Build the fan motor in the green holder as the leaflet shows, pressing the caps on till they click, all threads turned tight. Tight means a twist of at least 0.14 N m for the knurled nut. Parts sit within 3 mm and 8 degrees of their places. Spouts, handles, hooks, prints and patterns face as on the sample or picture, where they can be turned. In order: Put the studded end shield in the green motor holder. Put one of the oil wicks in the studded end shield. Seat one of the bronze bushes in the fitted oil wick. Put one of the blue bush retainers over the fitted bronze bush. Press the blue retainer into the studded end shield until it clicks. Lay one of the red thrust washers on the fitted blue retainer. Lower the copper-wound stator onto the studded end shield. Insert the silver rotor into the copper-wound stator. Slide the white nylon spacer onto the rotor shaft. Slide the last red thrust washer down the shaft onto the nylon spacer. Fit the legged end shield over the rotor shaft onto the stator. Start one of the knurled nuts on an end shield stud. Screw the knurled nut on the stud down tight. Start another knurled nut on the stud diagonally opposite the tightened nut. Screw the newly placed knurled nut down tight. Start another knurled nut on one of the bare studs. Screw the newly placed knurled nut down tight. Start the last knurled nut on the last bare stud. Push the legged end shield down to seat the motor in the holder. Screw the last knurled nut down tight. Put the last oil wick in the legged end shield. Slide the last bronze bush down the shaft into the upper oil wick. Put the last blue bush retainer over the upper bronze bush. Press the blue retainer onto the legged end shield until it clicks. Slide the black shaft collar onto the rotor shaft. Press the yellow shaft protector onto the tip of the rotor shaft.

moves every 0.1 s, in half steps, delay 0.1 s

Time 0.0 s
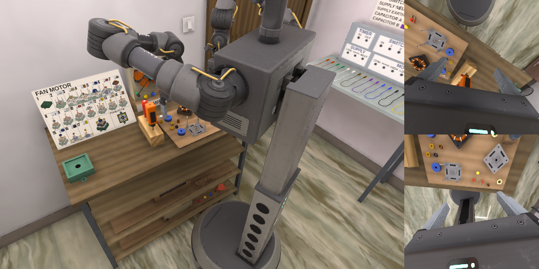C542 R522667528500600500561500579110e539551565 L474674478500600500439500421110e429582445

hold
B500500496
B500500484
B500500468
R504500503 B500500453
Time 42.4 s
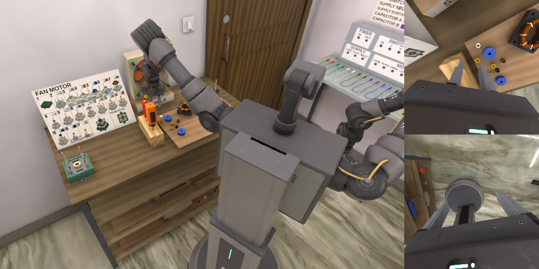C542 R645718435500600500581500442110e682602419 L445711535500600500599500489034e453597487

L594548492500514500500
L582544489502512499500
L566538490
L548530493499502498500
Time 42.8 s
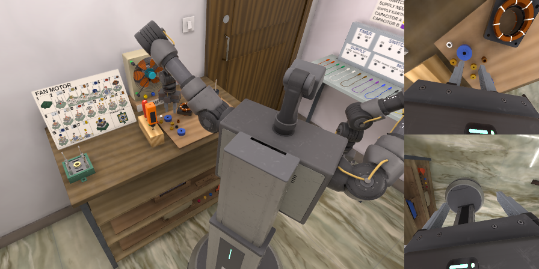C542 R645718435500600500581500442110e682602419 L464720534500600500598500479034e454602494

L530524494
L516518497500502500500
hold
L502502499
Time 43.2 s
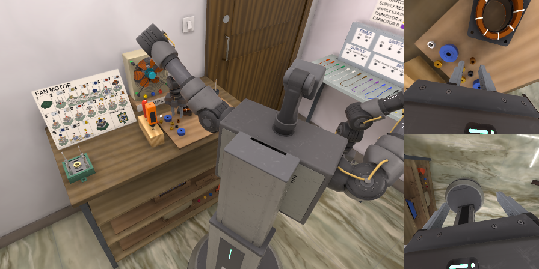C542 R645718435500600500581500442110e682602419 L471726532500600500597500478034e454606498

hold
hold
hold
L502510499
L502520499
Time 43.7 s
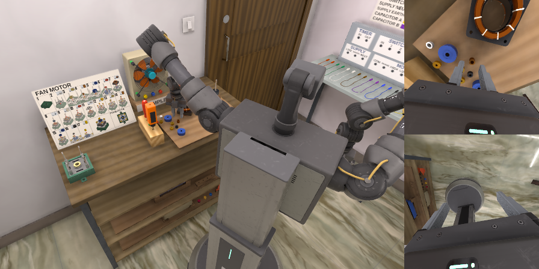C542 R645718435500600500581500442110e682602419 L472726532500600500597500478034e454606499

L502528499
L502528499
L501522497
L499514498
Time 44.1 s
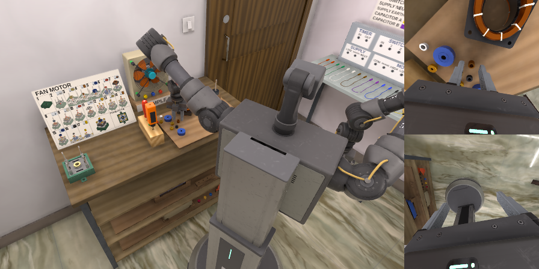C542 R645718435500600500581500442110e682602419 L472732532500600500597500478034e453611501

L500508500
hold
L500500500
hold
L500498500500500500473
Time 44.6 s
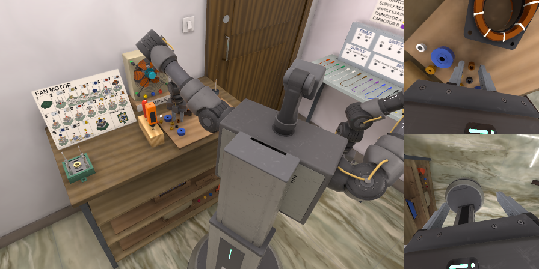C542 R645718435500600500581500442110e682602419 L472733532500600500597500478034e453612502

L500498500
hold
hold
hold
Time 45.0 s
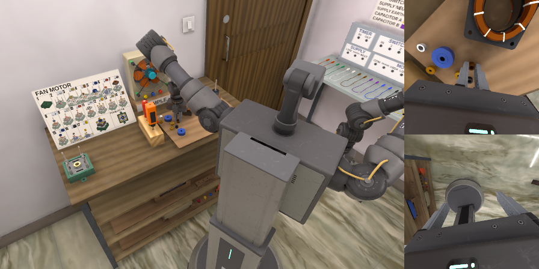C542 R645718435500600500581500442110e682602419 L472733532500600500597500478014e453612501

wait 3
L498490501500498500500
L496476500
L486458502500494500500
L471444505500492500500
L446436508500488500500
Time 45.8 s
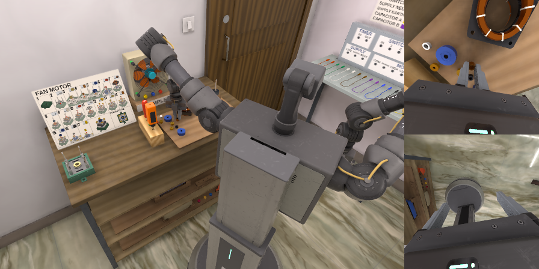C542 R645718435500600500581500442110e682602419 L470727533500600500598500481014e453606497

L424434512500486500500
L409442513500486500500
L401450510500486500500
L395458504500486500500
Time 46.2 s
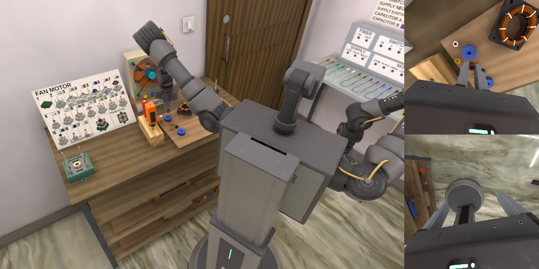C542 R645718435500600500581500442110e682602419 L456715535500600500599500489014e453600490

L394462498500486500500
L396470486499486503500
L394474474499484503500
L400482457501484502500
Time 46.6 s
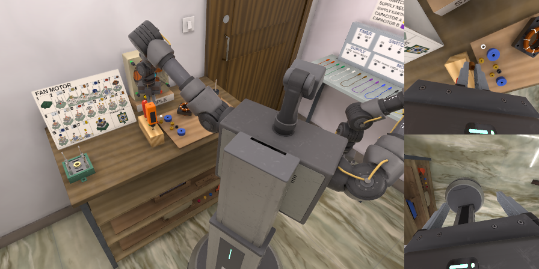C542 R645718435500600500581500442110e682602419 L435707534501600500600499499014e451598485

L410486443500486500500
L421490425500486500500
L431492413500486500500
L442494403499486503500
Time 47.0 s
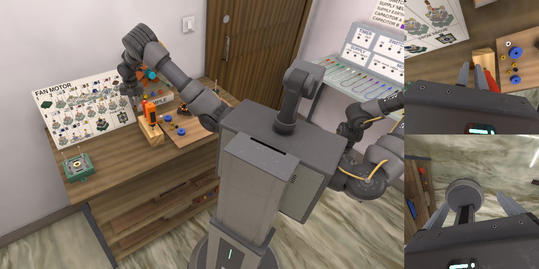C542 R645718435500600500581500442110e682602419 L415704523501600500599499510014e446598477

L448494401498484501500
L453494398498484501500
L455494397500486500500
L453492398500486500500
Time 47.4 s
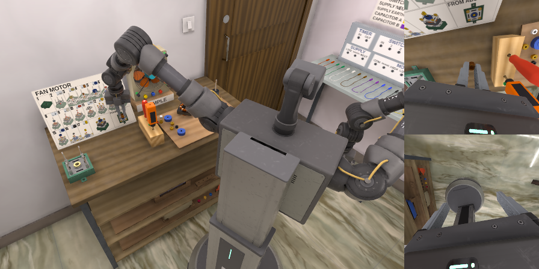C542 R645718435500600500581500442110e682602419 L404703503500600500598500521014e443596464

L452492396500484500500
L449492398498484501500
L445494400498486501500
L440496404500486500500
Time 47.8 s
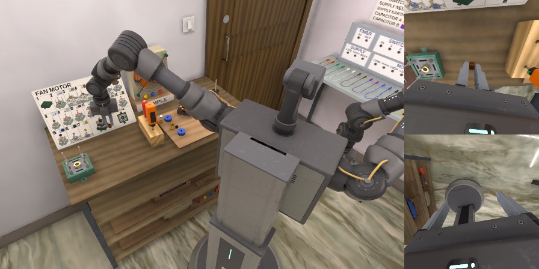C542 R645718435500600500581500442110e682602419 L392702479500600500594500533014e441596450

L438500408500486500500
L432506411498484501500
L430512414498484501500
L433524426498486501500
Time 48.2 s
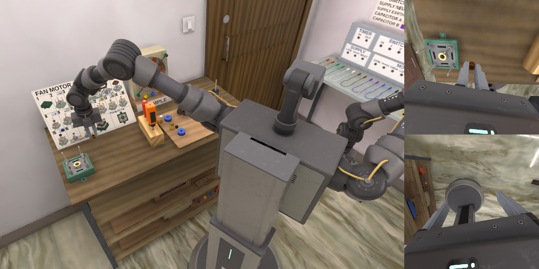C542 R645718435500600500581500442110e682602419 L381702462501600500591499541014e438600444

L439534438499488503500
L446548453499488503500
L457558465500490500500
L472564478500494500500
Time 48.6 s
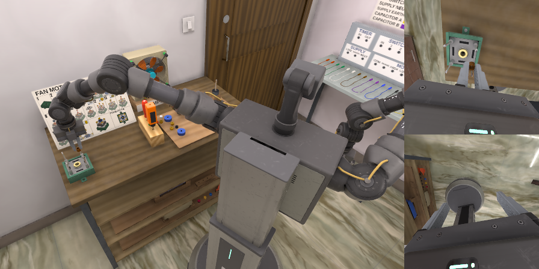C542 R645718435500600500581500442110e682602419 L368709448500600500586500550014e431611440

L483560488499496503500
L491548495
L497532499
L500518500500500500500
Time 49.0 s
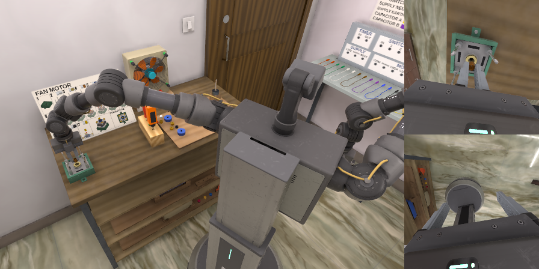C542 R645718435500600500581500442110e682602419 L363722445500600500585500553014e426624439

L500510500
L500504500
hold
hold
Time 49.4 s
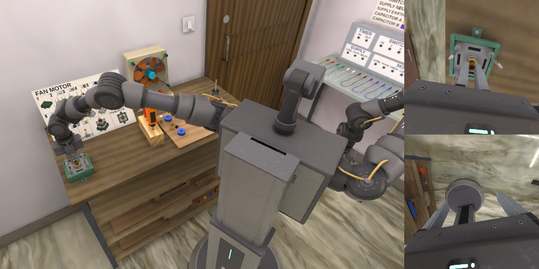C542 R645718435500600500581500442110e682602419 L363724445500600500585500553014e426625439

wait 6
L502500499
L502502499
L500504500
L500506500
hold
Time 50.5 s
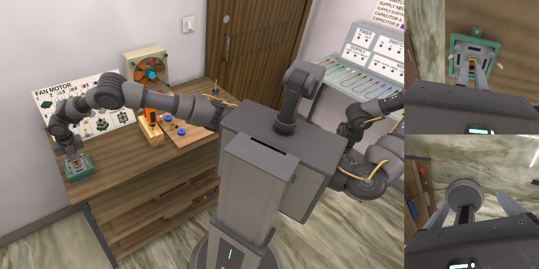C542 R645718435500600500581500442110e682602419 L363724445500600500585500553014e426625439

L500504500
L500504500
L500504500
L500506500
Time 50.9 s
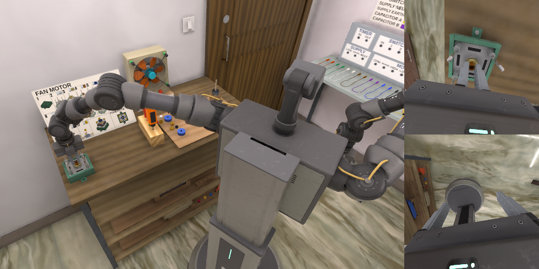C542 R645718435500600500581500442110e682602419 L363725445500600500585500553014e425626439

L502510499
L502512499
L500512500
L500508500
